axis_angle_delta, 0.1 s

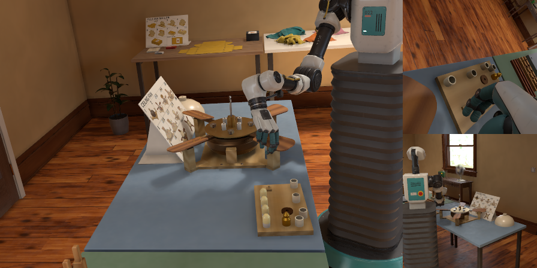R 594 -193 891, 10 -14 -98, 48 88 -8, 32, tips 15 24 125, 24 71 125, 6 71 125, -10 40 66, -21 39 60. Base. Camera 1783 494 1524, -72 -59 -38, -60 79 -9

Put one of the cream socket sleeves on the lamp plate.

position: 1.1 6.0 -1.5; rotation: 0.06 -0.25 0.97 14.5; thumb: 0.0 0.0 0.0; index: 0.0 0.1 0.0; middle: 0.0 0.0 0.0; ring: 0.0 0.0 0.0; little: 0.0 0.0 0.1
base: 0.0 0.0 0.0
